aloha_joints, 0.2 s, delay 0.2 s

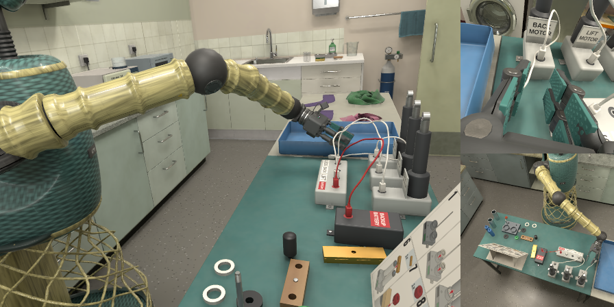R joints 103 -12 45 55 67 74 118, 1026 118 99, 72 -51 -47, -60 -79 -6, 31. Torso joints 519. Camera 572 -953 519, 4 93 -36, 99 -8 -9
[1.805, -0.215, 0.780, 0.965, 1.167, 1.295, 2.053, 0.28, 0.519]

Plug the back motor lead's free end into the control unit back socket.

[1.784, -0.154, 0.940, 0.915, 1.348, 1.254, 1.955, 0.28, 0.519]
